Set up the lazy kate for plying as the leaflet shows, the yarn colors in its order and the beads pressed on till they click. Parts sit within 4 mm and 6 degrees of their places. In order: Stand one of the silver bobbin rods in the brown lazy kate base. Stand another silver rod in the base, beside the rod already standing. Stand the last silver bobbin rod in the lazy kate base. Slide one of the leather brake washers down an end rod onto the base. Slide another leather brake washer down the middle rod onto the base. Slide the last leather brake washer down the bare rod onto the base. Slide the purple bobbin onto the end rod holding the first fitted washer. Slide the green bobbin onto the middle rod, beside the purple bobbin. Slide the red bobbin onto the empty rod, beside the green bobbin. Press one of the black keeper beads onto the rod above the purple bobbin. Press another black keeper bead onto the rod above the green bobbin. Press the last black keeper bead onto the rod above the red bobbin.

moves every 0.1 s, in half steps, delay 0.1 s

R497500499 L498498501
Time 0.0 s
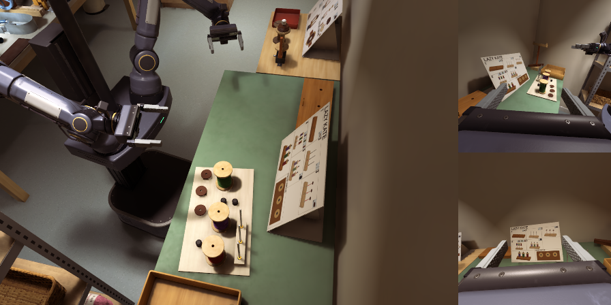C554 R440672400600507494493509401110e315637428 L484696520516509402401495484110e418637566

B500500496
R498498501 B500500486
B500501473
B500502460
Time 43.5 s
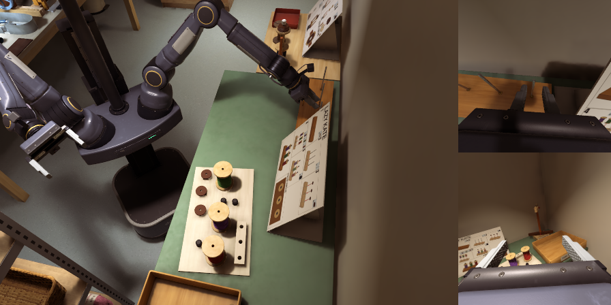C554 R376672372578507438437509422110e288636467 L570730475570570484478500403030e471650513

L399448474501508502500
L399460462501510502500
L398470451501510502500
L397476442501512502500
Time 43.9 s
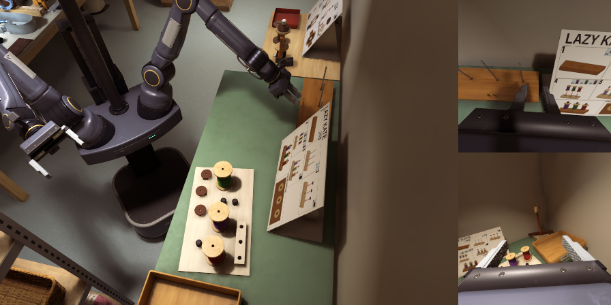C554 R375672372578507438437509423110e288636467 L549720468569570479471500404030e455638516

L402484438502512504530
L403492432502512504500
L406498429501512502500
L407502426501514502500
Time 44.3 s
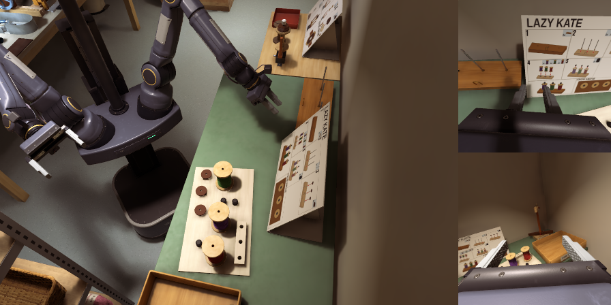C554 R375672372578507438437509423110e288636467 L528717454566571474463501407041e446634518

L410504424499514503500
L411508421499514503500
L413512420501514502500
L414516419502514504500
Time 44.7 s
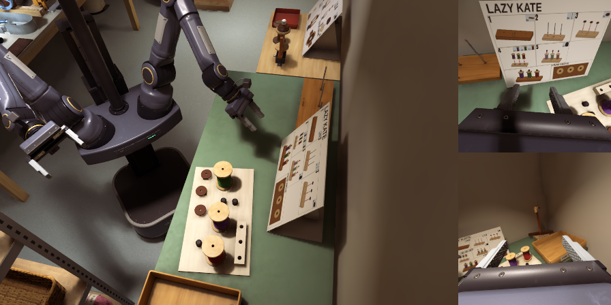C554 R375672372578507438437509422110e288636467 L509719438562572468454501411060e445633516

L416516418502514504500
L415518417501514502500
L418520417501514502500
L419524419501514502500
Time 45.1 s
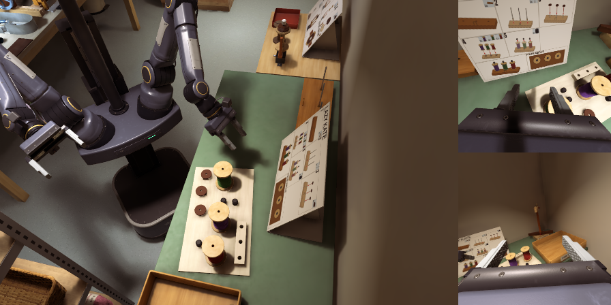C554 R375672372578507438437509423110e288636467 L491723420557573463445501417060e449635507

L420526421499514503500
L417532420499514503500
L421536423501512502500
L424542428501510502500
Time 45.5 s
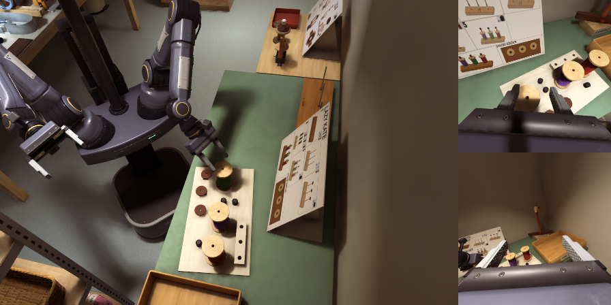C554 R375672372578507438437509423110e288636467 L474729402552574458437501422060e453639491

L424550428500510500500
L431560433500510500500
L438572441499510503500
L454576459499508503500
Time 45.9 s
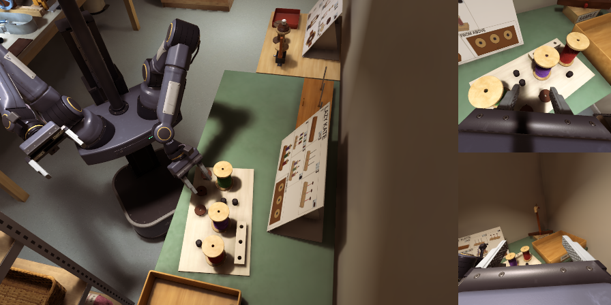C554 R375672372578507438437509423110e288636467 L459741386548575455431501427060e452646472

L469574473500506500500
L485558485500504500500
L494538497498504501500
L498518501
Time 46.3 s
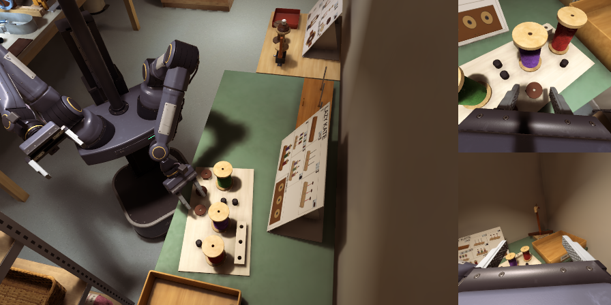C554 R375672372578507438437509423110e288637467 L453756381546576454429501430060e451656458

L499506503
hold
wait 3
L502498504
hold
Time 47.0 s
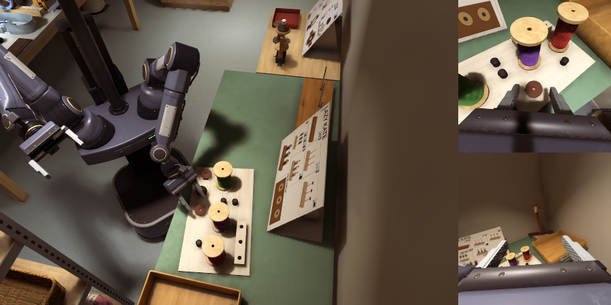C554 R375672372578507438437509422110e288636467 L453757381546575453428500431060e451657457

hold
hold
L506518494
L512536489
L516540487
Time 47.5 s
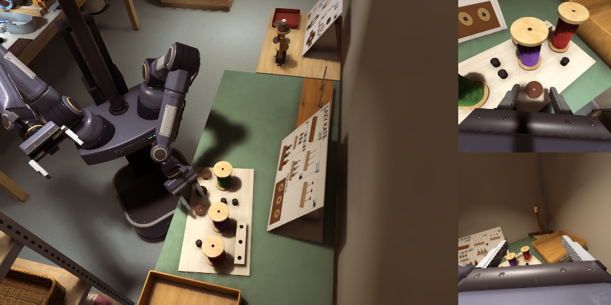C554 R375672372578507438437509422110e288636467 L454759380546575453428500431060e452658456

L512532489
L506520494500500500500
L502508499
hold
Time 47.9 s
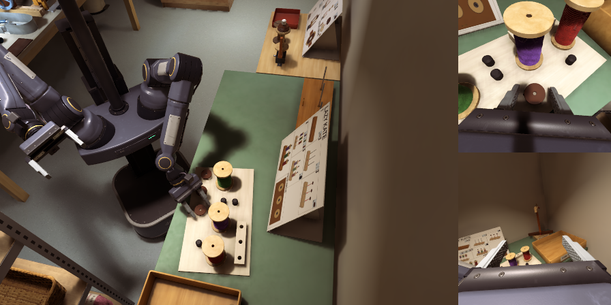C554 R375672372578507438437509422110e288637467 L456766378546575453428500430060e453663452

hold
L501500502500500500460
L501500502500500500460
L501498502500500500460
hold
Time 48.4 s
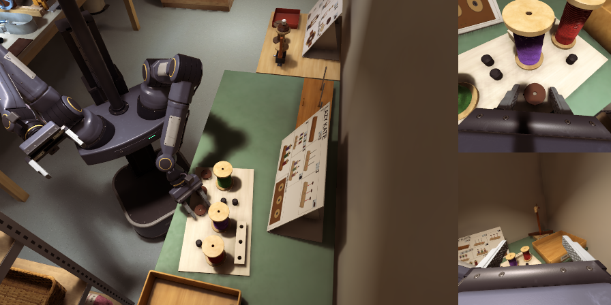C554 R375672372578507438437509422110e288637467 L456767378546576453428500430060e453664452

L498498501500500500460
L498498501500500500460
L499496503500500500490
L499480503498500501490
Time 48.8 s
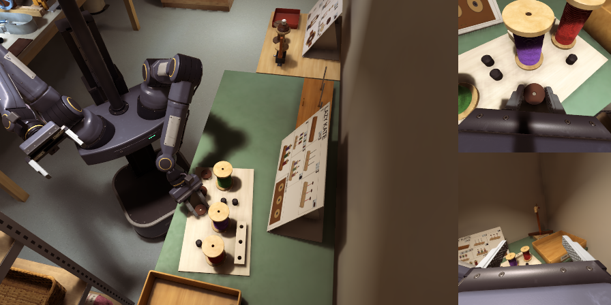C554 R375672372578507438437509422110e288637467 L456766377546576453428500430043e453664452

L502460504498498501490
L508434510500496500500
L516412521502494499500
L529402536500492500500
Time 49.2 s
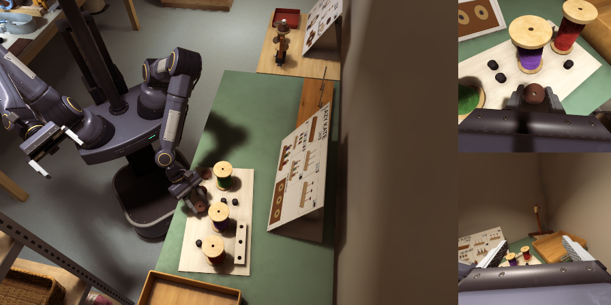C554 R375672372578507438437509422110e288637467 L457761378546575453429500430043e452659456

L543410549500492500500
L556420560500490500500
L563432568500488500500
L568444574500488500500
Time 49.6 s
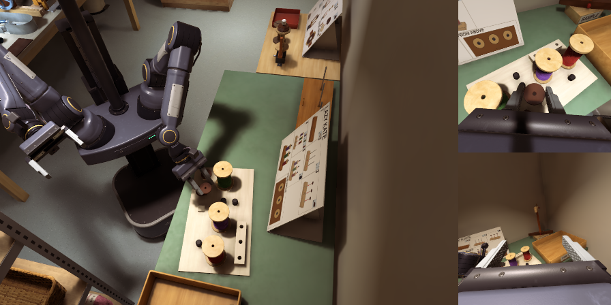C554 R375672372578507438438509422110e288636467 L465739388549576456434500425043e453646473

L570452578500488500500
L572462581500488500500
L573468583502488499500
L575472582502486499500
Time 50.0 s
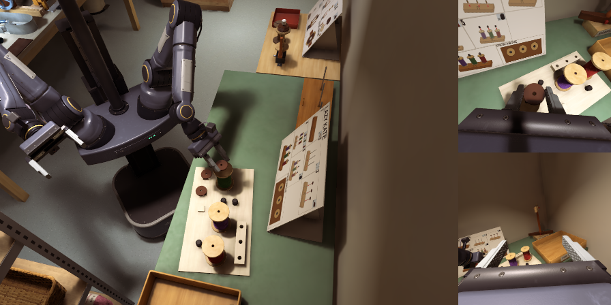C554 R375672372578507438438509422110e288636467 L481729405552576461440500420043e453639491

L576476584500486500500
L576482584500486500500
L575486587500486500500
L574488585500486500500
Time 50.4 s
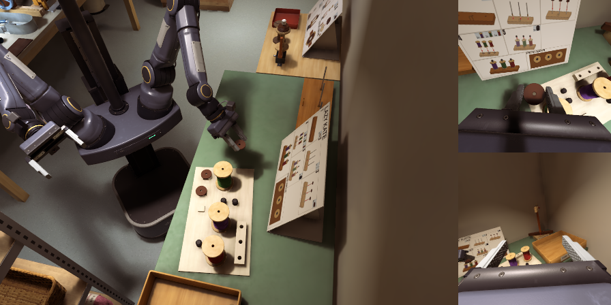C554 R375672372578507438438509422110e288636467 L495724420556576466448500415043e450636506

L578488587499484498500
L578490587499484498500
L577494586500484500500
L579494589502484499500
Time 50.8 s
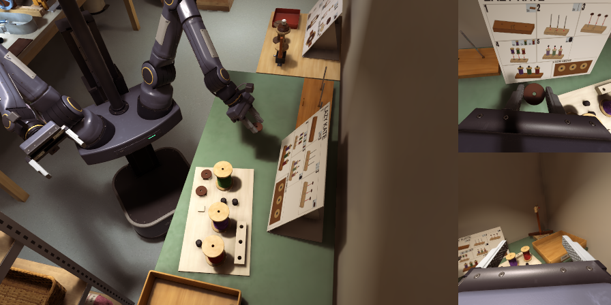C554 R375672372578507438437509422110e288636467 L514722441560575472459500409043e447634514

L578496587502486499500
L575498587500486500500
L575498587500484500500
L577496586499484498500
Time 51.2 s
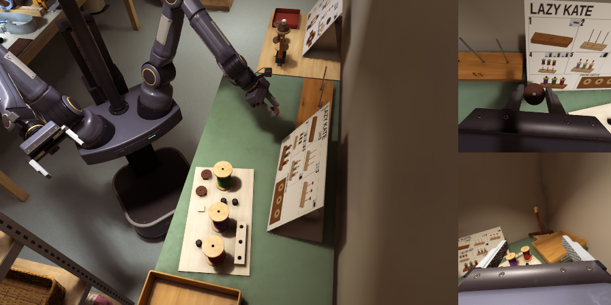C554 R375672372578507438437509422110e288636467 L531721460562576480469500405043e447634517

L578496587500486500500
L575498587500486500500
L575498587502486499500
L576496588501488497500
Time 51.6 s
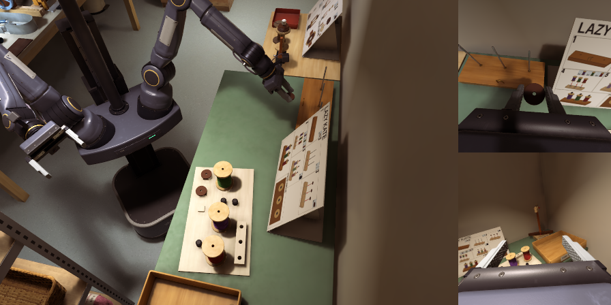C554 R375672372578507438437509422110e288636467 L547721478564576486480500402043e451636518

L574496585499488498500
L575498587500488500500
L577498586500488500500e544536526
L576498584502490499500e546542538
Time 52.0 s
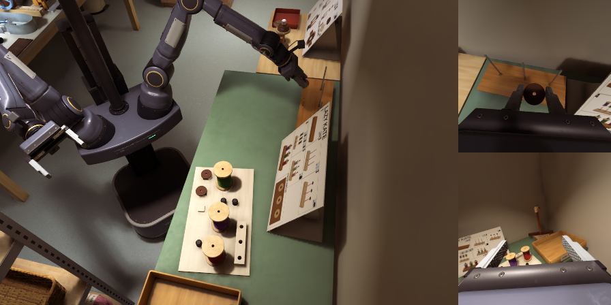C554 R375672372578507438437509422110e288636467 L564721497565576493489500401043e459641521

L574496585502490499500e546550546
L574496585499490498500e546558550
L570498582499490498500e546564546
L561504574e542560534
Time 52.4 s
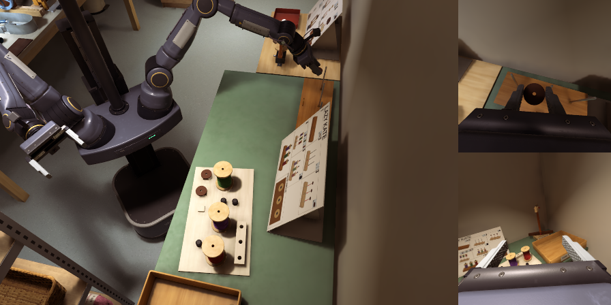C554 R375672372578507438437509422110e288637467 L580721515565576498496500400043e469652531

L548510554501496497500e534554525
L530516534501496497500
L513518516
L503508505
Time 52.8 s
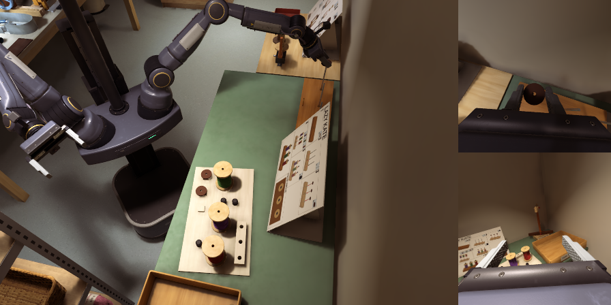C554 R376672372578507438437509422110e288637467 L591724528566575500501500400043e476664537

hold
hold
hold
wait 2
L495496496
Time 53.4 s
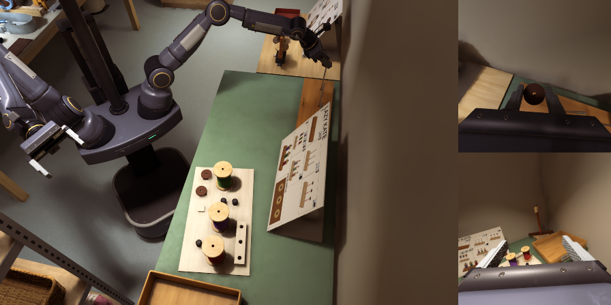C554 R375672372578507438437509422110e288637467 L592725529566575501501500400043e477665537

hold
hold
hold
L497504499
L498512501
